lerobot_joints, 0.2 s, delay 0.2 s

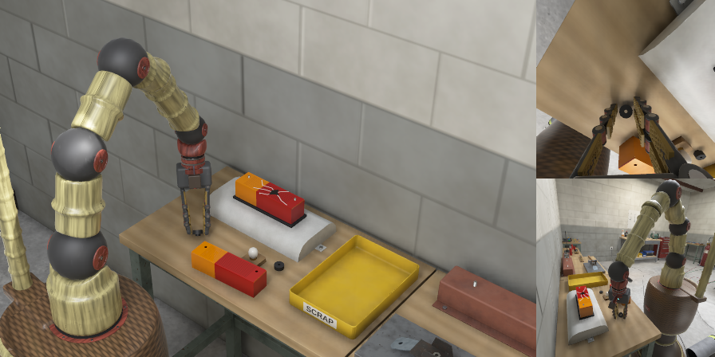R joints -22 14 32 99 -10 47 156, 469 142 26, -15 -20 -97, 81 -59 0, 33. Torso joints 141. Camera -635 -1319 1460, 56 60 -57, 73 -68 0
{"j1.pos": -22.2, "j2.pos": 14.0, "j3.pos": 32.4, "j4.pos": 99.0, "j5.pos": -9.9, "j6.pos": 47.2, "j7.pos": 155.6, "grip.pos": 25, "t1.pos": 141.2}

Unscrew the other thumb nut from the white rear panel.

{"j1.pos": -22.1, "j2.pos": 13.8, "j3.pos": 32.4, "j4.pos": 99.1, "j5.pos": -9.9, "j6.pos": 47.0, "j7.pos": 155.6, "grip.pos": 0, "t1.pos": 141.2}
